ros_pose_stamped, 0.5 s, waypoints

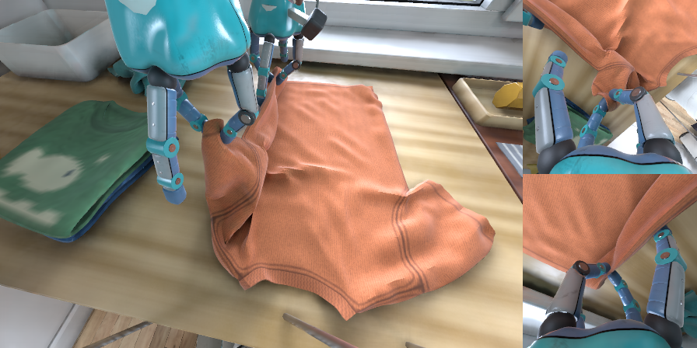R 493 -22 49, 0 0 -100, 31 95 0, 0, tips 0 -8 121, 76 0 121, 0 5 118, -82 0 119. L 293 46 101, -3 -5 -100, -35 -94 6, 0, tips 0 8 120, 75 0 122, 0 -4 118, -75 0 122. Base. Head 0 56. Camera 148 0 240, 56 0 -83, 0 -100 0
right_pose: {position: {x: 0.4930, y: -0.0221, z: 0.0488}, orientation: {x: -0.159, y: -0.987, z: -0.001, w: 0.002}}
right_gripper: {position: 0.0001}
right_thumb: {thumb_x: 0.0000, thumb_y: -0.0083, thumb_z: 0.1208}
right_index: {index_x: 0.0760, index_y: 0.0000, index_z: 0.1214}
right_middle: {middle_x: 0.0000, middle_y: 0.0052, middle_z: 0.1183}
right_ring: {ring_x: -0.0823, ring_y: 0.0000, ring_z: 0.1192}
left_pose: {position: {x: 0.2931, y: 0.0456, z: 0.1010}, orientation: {x: 0.984, y: -0.177, z: -0.008, w: 0.028}}
left_gripper: {position: 0.0000}
left_thumb: {thumb_x: 0.0000, thumb_y: 0.0077, thumb_z: 0.1203}
left_index: {index_x: 0.0754, index_y: 0.0000, index_z: 0.1215}
left_middle: {middle_x: 0.0000, middle_y: -0.0036, middle_z: 0.1184}
left_ring: {ring_x: -0.0755, ring_y: 0.0000, ring_z: 0.1217}
base: {forward: 0.0000, left: 0.0000, turn_left: 0.000}
head: {pan: 0.002, tilt: 0.979}

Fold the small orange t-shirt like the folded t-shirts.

right_pose: {position: {x: 0.4893, y: -0.0349, z: 0.0451}, orientation: {x: -0.159, y: -0.987, z: -0.001, w: 0.002}}
right_gripper: {position: 0.0000}
right_thumb: {thumb_x: 0.0000, thumb_y: 0.0038, thumb_z: 0.1131}
right_index: {index_x: 0.0756, index_y: 0.0000, index_z: 0.1216}
right_middle: {middle_x: 0.0000, middle_y: -0.0097, middle_z: 0.1083}
right_ring: {ring_x: -0.0833, ring_y: 0.0000, ring_z: 0.1183}
left_pose: {position: {x: 0.2867, y: 0.0090, z: 0.0983}, orientation: {x: 0.983, y: -0.177, z: -0.002, w: 0.039}}
left_gripper: {position: 0.0006}
left_thumb: {thumb_x: 0.0000, thumb_y: -0.0039, thumb_z: 0.1129}
left_index: {index_x: 0.0752, index_y: 0.0000, index_z: 0.1216}
left_middle: {middle_x: 0.0000, middle_y: 0.0113, middle_z: 0.1079}
left_ring: {ring_x: -0.0755, ring_y: 0.0000, ring_z: 0.1216}
base: {forward: -0.0001, left: 0.0000, turn_left: 0.000}
